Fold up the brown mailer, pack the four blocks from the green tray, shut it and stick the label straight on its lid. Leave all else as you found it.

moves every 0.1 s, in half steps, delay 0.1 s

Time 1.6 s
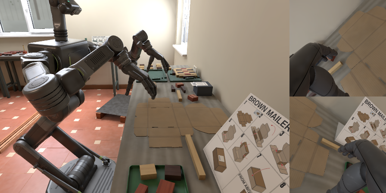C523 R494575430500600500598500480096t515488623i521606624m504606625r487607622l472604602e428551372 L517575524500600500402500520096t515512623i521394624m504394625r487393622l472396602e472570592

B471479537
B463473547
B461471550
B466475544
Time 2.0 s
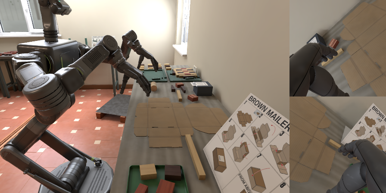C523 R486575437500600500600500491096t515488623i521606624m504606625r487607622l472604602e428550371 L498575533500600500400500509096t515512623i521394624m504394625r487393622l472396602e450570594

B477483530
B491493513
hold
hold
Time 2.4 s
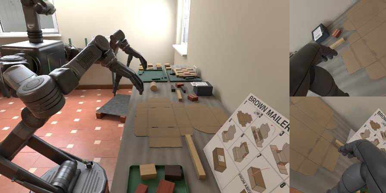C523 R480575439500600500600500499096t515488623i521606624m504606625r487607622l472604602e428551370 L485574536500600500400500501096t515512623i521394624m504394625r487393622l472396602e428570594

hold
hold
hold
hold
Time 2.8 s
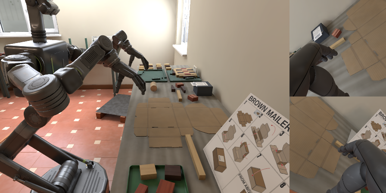C523 R481575440500600500600500499096t515488623i521606624m504606625r487607622l472604602e428551370 L487575537500600500400500501096t515512623i521394624m504394625r487393622l472396602e429570594

hold
hold
hold
hold
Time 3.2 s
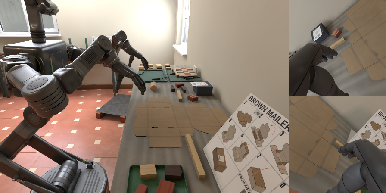C523 R481575440500600500600500499096t515488623i521606624m504606625r487607622l472604602e428551370 L487575537500600500400500501096t515512623i521394624m504394625r487393622l472396602e429570594

hold
R496500501501500502500
R495504506503498505500
R491510511508498509500
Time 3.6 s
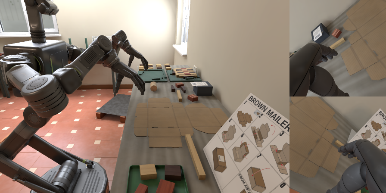C523 R481575440499600501600501499096t515488623i521606624m504606625r487607622l472604602e428551370 L487575537500600500400500501096t515512623i521394624m504394625r487393622l472396602e429570594

R487514516511498512500e499502498
R483518521516498516500e498502497
R479520526518498519500e499504498
R474522530521496524500e497508499
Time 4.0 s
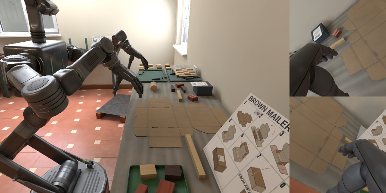C523 R478579444489599509599511501096t515488623i521606624m504606625r487607622l472604602e428551370 L487575537500600500400500501096t515512623i521394624m504394625r487393622l472396602e429570594

R470522535525498526500e497508499
R467520540530500530500e497510499
R464516546533502534500e499512498
R460510551538504537500e497512499
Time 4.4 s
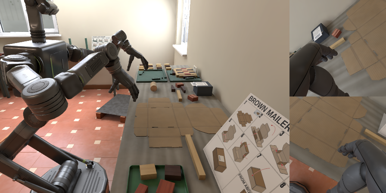C523 R471583453469591527595530506096t515488623i521606624m504606625r487607622l472604602e428553370 L487575537500600500400500501096t515512623i521394624m504394625r487393622l472396602e429570594

R458504555543508541500e496514498
R460492559546512546500e496514498
R462482562549516551500e497516499
R468470563553522556500e496518501
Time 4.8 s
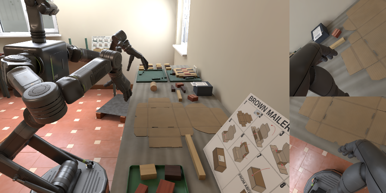C523 R462583466447565554582556514096t515488623i521606624m504606625r487607622l472604602e427556370 L487575537500600500400500501096t515512623i521394624m504394625r487393622l472396602e429570594

R476460560552526562500e494520499
R487452555553530568500e496520501
R501444548552536573500e496520501
R520442537551540579500e494520499
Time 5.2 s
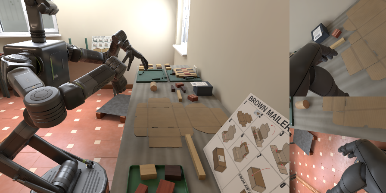C523 R458572479442512581554580526096t515488623i521606624m504606625r487607622l472604602e426559370 L487575537500600500400500501096t515512623i521394624m504394625r487393622l472396602e429570594

R540442526550542584500e493522500
R559450513550542587500e494524502
R578460500549546593500e494524502
R595476486545548598500e494524502
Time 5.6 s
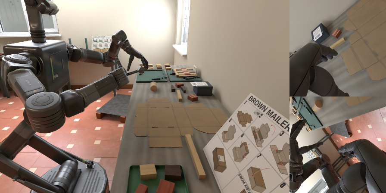C523 R469559484480456587510588547096t515488623i521606624m504606625r487607622l472604602e425564370 L487575537500600500400500501096t515512623i521394624m504394625r487393622l472396602e429570594

R609494472545550602500e494522502
R623512457547554608500e495520503
R633534443547558615500e496520505
R633550429548560617500e500518507
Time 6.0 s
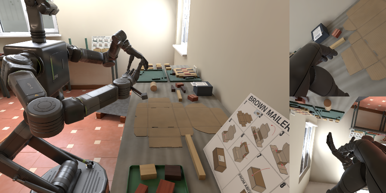C523 R497559477552443564474561575096t515488623i521606624m504606625r487607622l472604602e424568370 L487575537500600500400500501096t515512623i521394624m504394625r487393622l472396602e429570594

R620556421551562613500
R599554421551560603500
R578546423550558592500
R560538428549556583500e511502512
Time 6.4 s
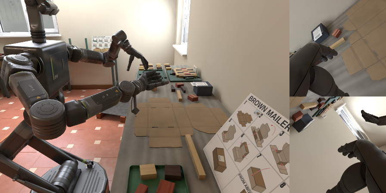C523 R523573459598492516484509598096t515488623i521606624m504606625r487607622l472604602e425571372 L487575537500600500400500501096t515512623i521394624m504394625r487393622l472396602e429570594

R543532432550558577500e513498513
R528524438551556567500e513498513
R514522442550556563500e512498511
R503520447549554558500e512498511
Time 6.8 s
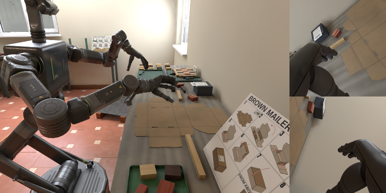C523 R531582444588545484529477593096t515488623i521606624m504606625r487607622l472604602e427571374 L487575537500600500400500501096t515512623i521394624m504394625r487393622l472396602e429570594

R493520454546554553500e512498511
R486518461544552550500e511498512
R479516469539550546500e511496512
R474514472536548543500e510496510
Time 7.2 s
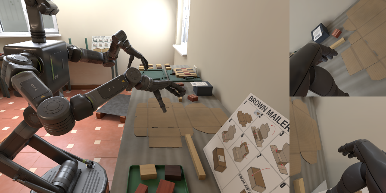C523 R528588435555581478570470564096t515488623i521606624m504606625r487607622l472604602e429571376 L487575537500600500400500501096t515512623i521394624m504394625r487393622l472396602e429570594

R471512479533546538500
R469508483528542534500
R468506485524538532500
R470504489522536529500
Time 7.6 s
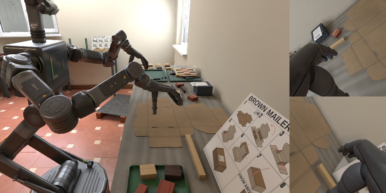C523 R521592431524596486593482532096t515488623i521606624m504606625r487607622l472604602e431570378 L487575537500600500400500501096t515512623i521394624m504394625r487393622l472396602e429570594

R473502492520532525500
R476500492515528521500
R478498493511524519500
R479498495508520516500
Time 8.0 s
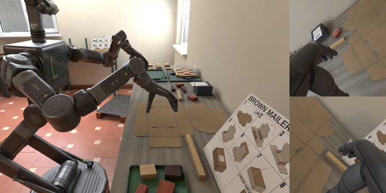C523 R515593429504600495600496509096t515488623i521606624m504606625r487607622l472604602e432570380 L487575537500600500400500501096t515512623i521394624m504394625r487393622l472396602e429570594

R483498497508514512500
R487500499506510508500
R492500498
hold
